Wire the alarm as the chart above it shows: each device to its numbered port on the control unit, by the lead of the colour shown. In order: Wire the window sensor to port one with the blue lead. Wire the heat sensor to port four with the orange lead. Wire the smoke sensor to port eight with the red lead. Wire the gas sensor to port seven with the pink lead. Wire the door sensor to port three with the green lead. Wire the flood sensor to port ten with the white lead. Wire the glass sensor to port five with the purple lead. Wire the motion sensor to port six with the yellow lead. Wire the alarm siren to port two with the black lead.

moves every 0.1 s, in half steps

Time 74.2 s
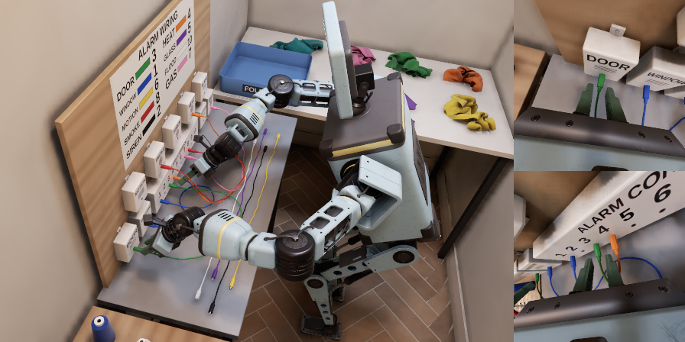C544 R456776517429568482523546586022e539720588 L440775443437577512519500598023e543717401

R591480505510532496500e506452492 L541490478500468500500e524492484
R591484510511536494500 L537494479500464500500e518492488
R586486516511536494497 L534492480500464500500
R580490531511536494500 L537496479501466498500
R570492544511536494500 L539492479502466501500
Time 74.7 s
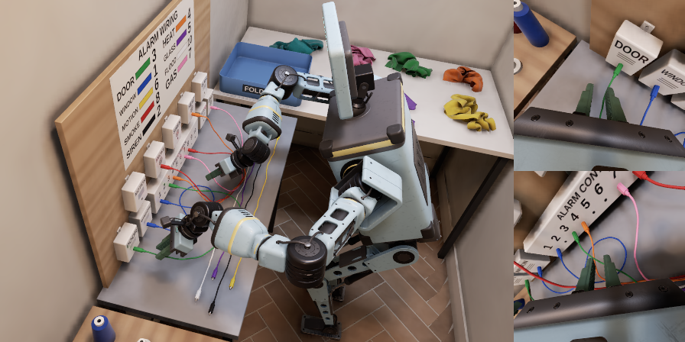C544 R482771521431571512552537577017e540710585 L452771437437577490485500599023e549717397

R561498562509536493500 L539492479500464500500
R550502577508538490497 L538494481500464500500
R542504591508538490500 L538494481500464500500
R538506596508536490500 L539496479500466500497
R537506600508536490500 L539500479500464500500
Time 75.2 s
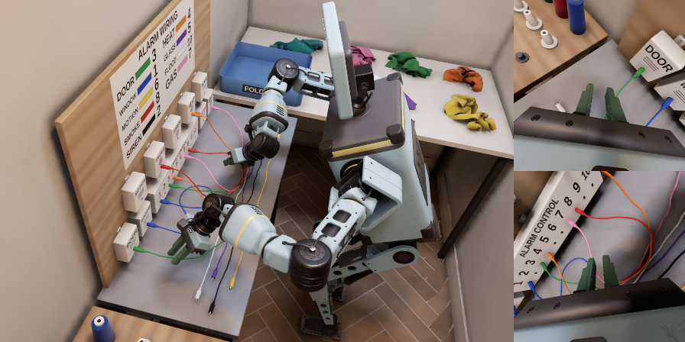C544 R496771542445574539577527557014e541707592 L463769431443576470453500588021e551717396

R537506600506536490496e505492545 L536504480501464498500
R537508598506536490500e511474541 L534510481501466498500
R537506598505538489500e514470540 L532514481500464500500
R538504596505538489500e515470541 L528520479498464499500
R538506596505536489500e517478548 L525524480498466499500
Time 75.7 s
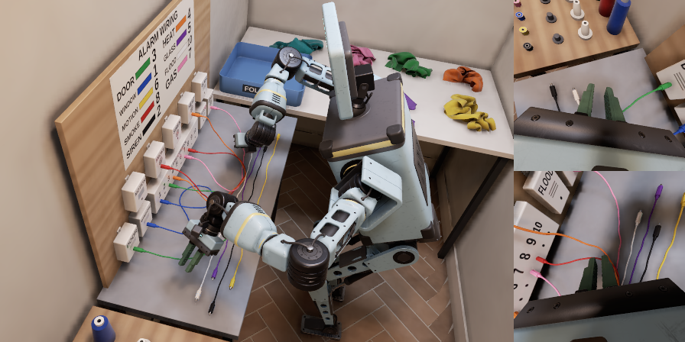C544 R507773569469576558594516529010e544701605 L472772425457576452426500567020e549718397

R536506595503536488500e516494556 L525530480500466500500
R537508593501536487503e517504563 L525534480500464500500
R537514589501536487503e518508561 L523532481500464500500
R537522583501536487494 L523534481501466498500
R534538564500532489500 L520530482500468500500
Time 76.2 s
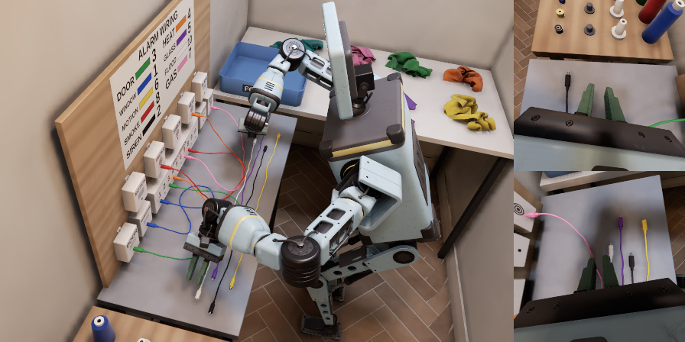C544 R516775592496577564600506498013e549702621 L478780420473576441409500542020e545719399

R530552547499528491500 L519526486500472500500
R520542530500522494500 L513518490500480500500
R512528518500514496500 L507512494500488500500
R506512507 L505506498500494500500
R501504503500502500500
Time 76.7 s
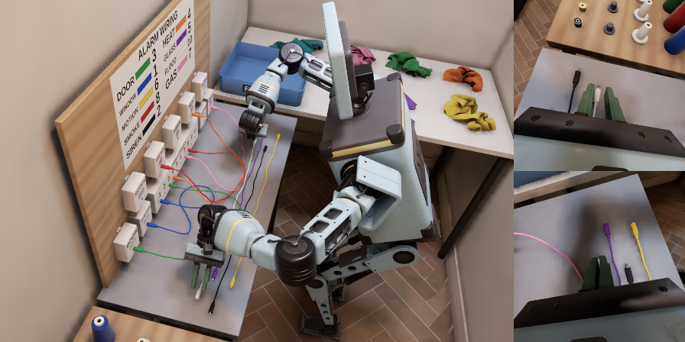C544 R522786602515577563598500478004e550709626 L482786417486576437403500522020e543721401

hold
hold
R499510497500496500515 L499510502
R499522497500494500500 L498522504
R499532497500494500500 L498532504e487504510
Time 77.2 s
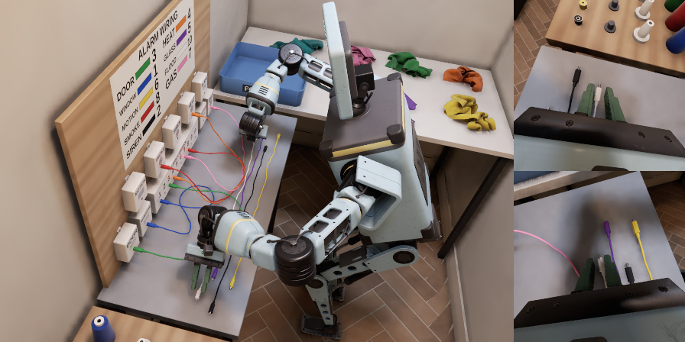C544 R522787602514577563598500479019e549710626 L482787417486576437403500522020e542721401

R499538497 L498538504e487500510
R501534498500498500500 L499534502502498501500e490506509
R500526500 L499524502
R500512500 L500514500
R500506500
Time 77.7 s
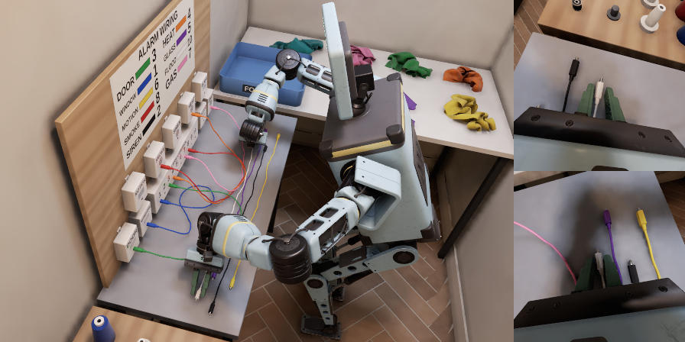C544 R522795601512576563598500482019e548714624 L482795418486577437402500522020e540722403

hold
hold
R500504500500500500481 L500504500501500498480
hold
hold
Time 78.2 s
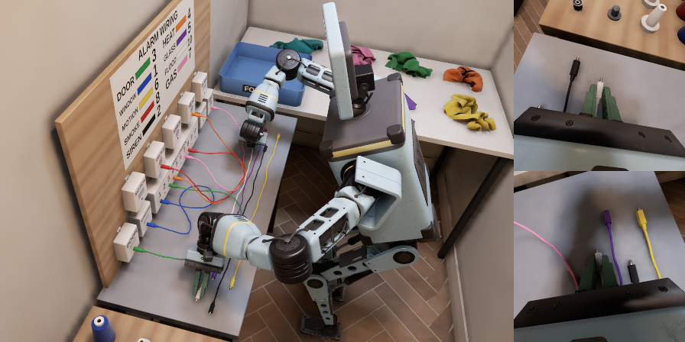C544 R522795601512576564598500482011e547715624 L482795418486577437402500521011e540722403

L498504499
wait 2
R500496500 L499492502
R499484497 L500480506500502500500
R498464495 L504462521499504502500
R499450491 L508452542501508503500
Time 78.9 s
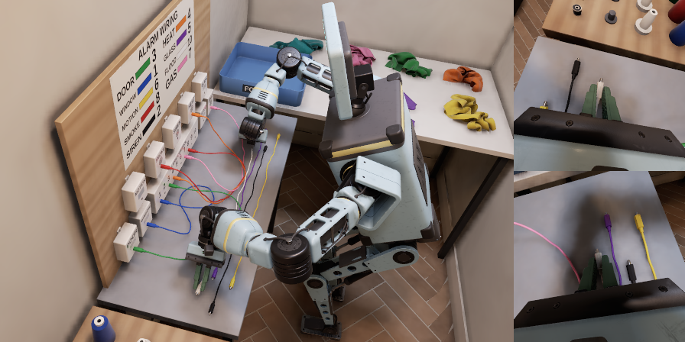C544 R522790601512577563598500482011e548712625 L482790422484577438403499524011e541721403

R498440488500498500500e508456497 L508462568501518503500
R496436490500496500500 L510476591500524504500
R484450498499486502500 L513482600502526505500e469488528
R475472509501476503500 L514484603502528505500e468486535
R472486515500472504500 L513484605502528505500e464484539
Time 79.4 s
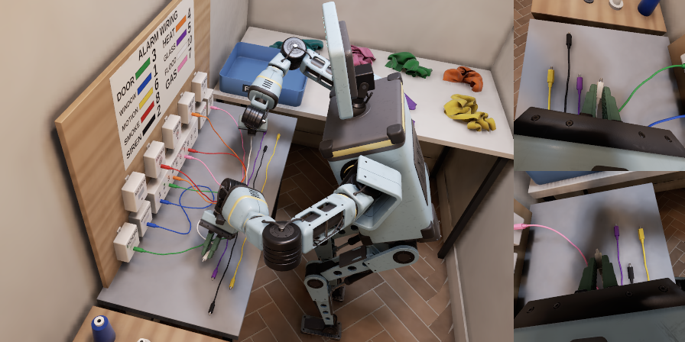C544 R518778600502577564600502495011e550703625 L486783447466576445412495546011e535717409

R472494516500470504500 L513484600504526506500e465484544
R472496516500468506500 L514482603505526504500
R472498516500468506500 L514484603505528504500
R470496516498470506500 L514484603505528504500e464488561
R472498515498470504500 L514484603505528504500e465484563
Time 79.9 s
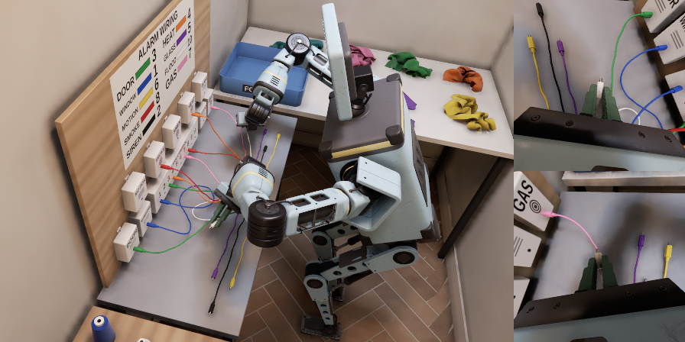C544 R510777604479577561597507524011e554701630 L490779476450576459427489567011e524714423

R472498515498470504500 L515482606505528504500e467488564
R470496514498470506500 L515484606505526504500e468490571
R472500515498470504500 L516486602505526504500e473492571
R472496515498470506500 L515482604505528504500e478486569
R473498513498470506500 L515484604506528502500e482488570
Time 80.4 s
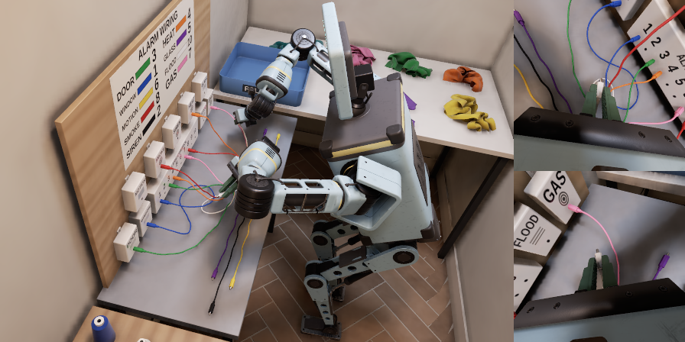C544 R502776608460576551585511551011e560699638 L495774505439575477448483583011e516710442

R474496511496470505500 L515482604506528502500e485492567
R474496511497470503500 L517482605506528502500e488492566
R476500512497470503500e528516537 L517484605506528502500e491492568
R474496511496470505500e530526543 L517482605507528503500e498492566
R473498513496470505500e531524539 L515484604506528502500e498494562
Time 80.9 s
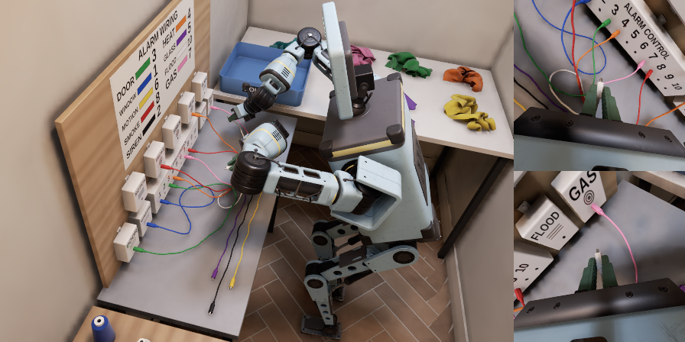C544 R495775612444576534567516573011e568702647 L500769534434575498472477593011e513708462

R473496513497468503500 L506486606507530503500e500500558
R474496511497470503500 L493490605508532501500e501506550
R475496509495470502500 L473500597508532501500e500508532
R475496509495470502500 L449508587508534501500
R474496511495470502500 L429518568506532500500
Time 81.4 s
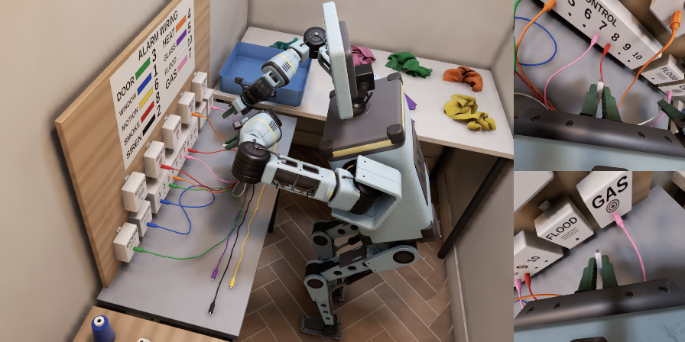C544 R488774615436575513542521588011e575705655 L493769561436574523501471596011e513710474

R476500510495470502500e522520520 L418524553506530500500e496534494
R479496509495474502500e521524522 L416524541506526500500e492528492
R484496508497478503500 L425520534506522500500e497522497
R490498504497484501500 L447516524504516500500
R493498501497490501500 L467510512503510499500
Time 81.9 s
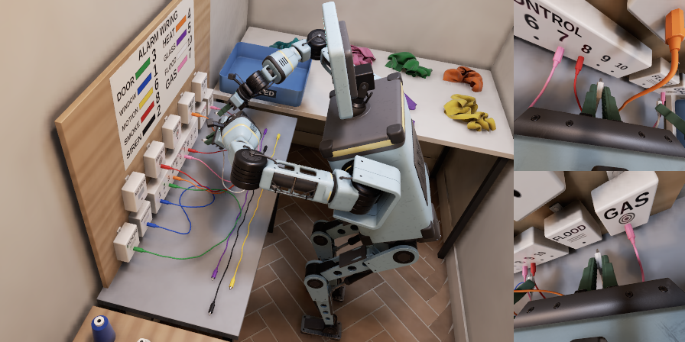C544 R483773617433574498524524594011e580708659 L475773571442572538519467592011e512717475

L483506504
L492502499500502500500
hold
hold
R496506494 L499506508
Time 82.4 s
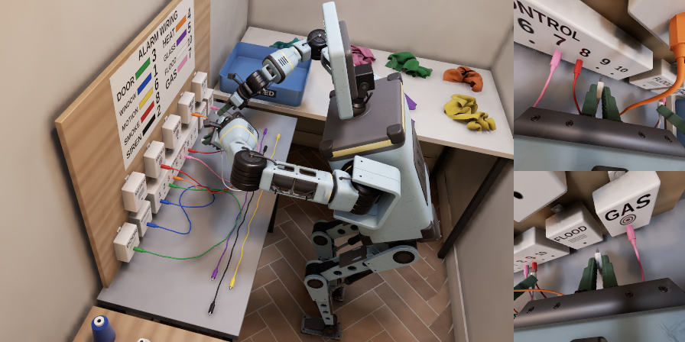C544 R483773617433574496522525594011e580709659 L473774572444572540521466592011e512718474

R488512486 L497512518
R479518478501500498500 L494520530
R475522470 L491526537
R472522473 L487526536
R472518480 L485520531
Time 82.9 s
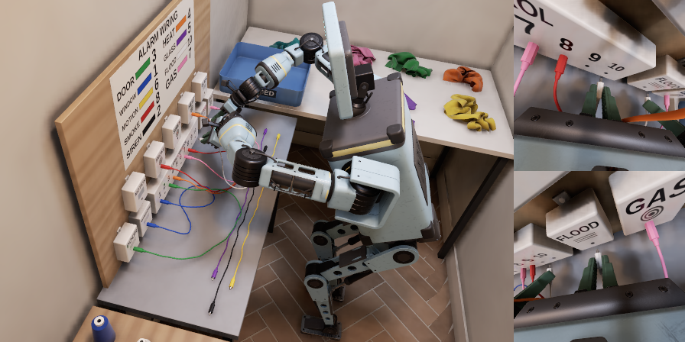C544 R476779610434575497522524594011e572711654 L471780580444572540521466592011e513723483

R476508490 L483512521
R480502501 L481502509
R481500505 L481500505e502498510
R481500503 L482500506
R479500504 L479500504
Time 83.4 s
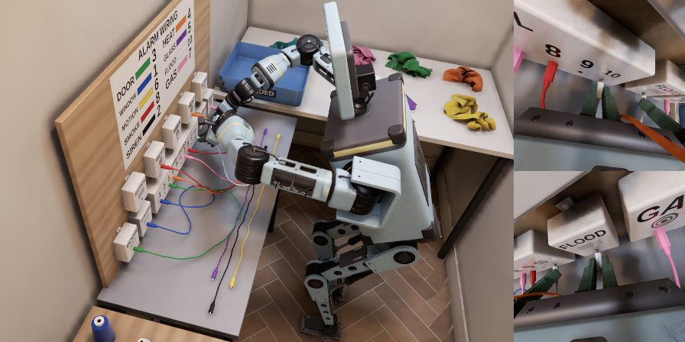C544 R473779610434575497522524594011e569712651 L468781583444572540521466592011e514724488

R474502505 L475502503
R481502505 L478504502
hold
hold
R481504505 L472504504
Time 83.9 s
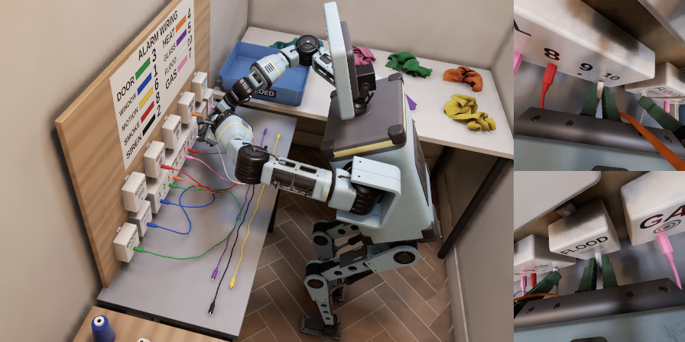C544 R471779610434575496522524595011e567712650 L466781583445573540521466592011e514724488

R474502506 L465504505
R471502507 L470504505
R471502507500500504500
hold
hold
R486502503 L487502501
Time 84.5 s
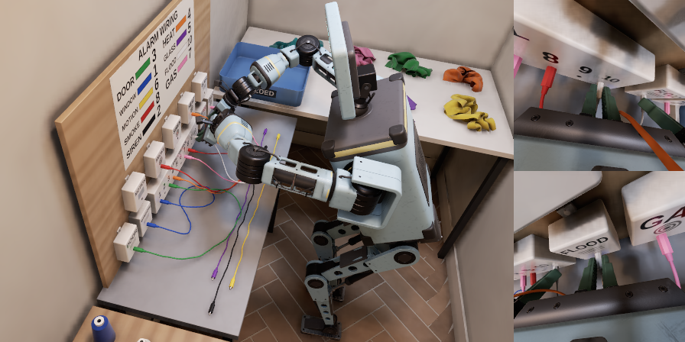C544 R471779610435576496522524595011e567712650 L466781583445573540521466592011e515725489

R499502502 L500502500
R502500501 L503502499
hold
hold
hold
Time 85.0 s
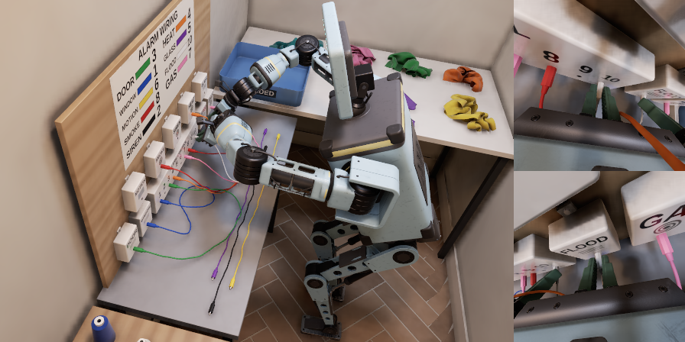C544 R471779610433574496521524595011e568712651 L466781583444572540521466591011e514725488

R500500500
R502500501
hold
hold
R504502502500500500512 L501500498500500500512
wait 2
R500498500 L500500500
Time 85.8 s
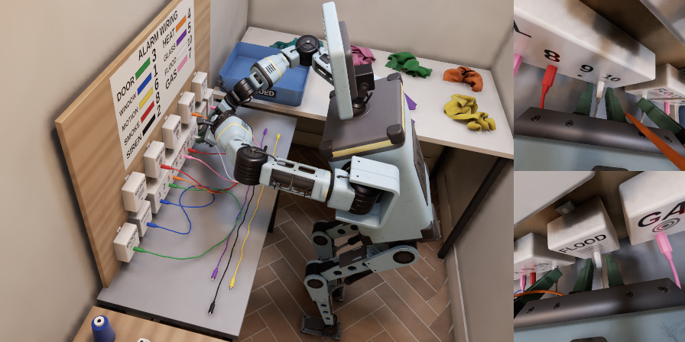C544 R471779611433574496521524595023e569712652 L466781583443572540522466591023e514725487

L500500500
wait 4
R498500499
hold
hold
hold
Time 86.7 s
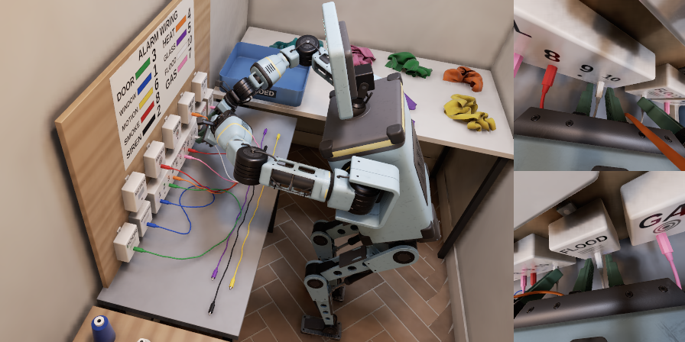C544 R471779610433574496521524595023e568712651 L466781583443572540522466591023e514725487

R508494501 L509492495
R517488501500502500500e510486506 L520484489500498500500e497478486
R530476500500504500500 L539472479500496500500
R543470501501508498500 L559466472497492501500
R547476502503518497500 L575470464496482500500e500464485
